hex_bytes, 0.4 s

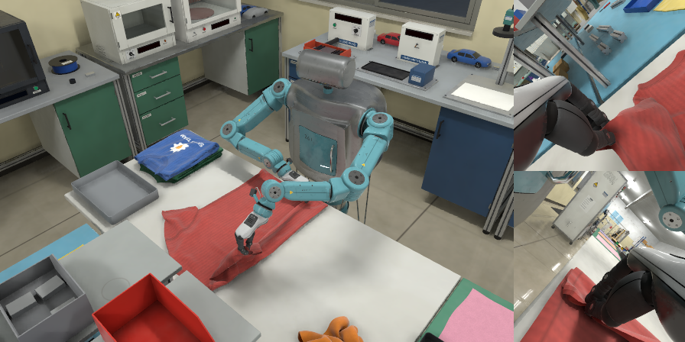R 161 1173 1351, 30 91 -29, 65 -42 -63, 0, tips 14 36 124, 21 45 124, 6 47 125. L -85 1057 974, -9 99 -9, 67 12 73, 0, tips 16 -35 124, 21 -50 126, 5 -49 126. Base. Camera 1204, -3 60 80, 100 4 0

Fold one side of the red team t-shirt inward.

800800800800800800FFF80080080080080080080080080049B7F48C17777DD683FFF800800800800800800800800800800800800
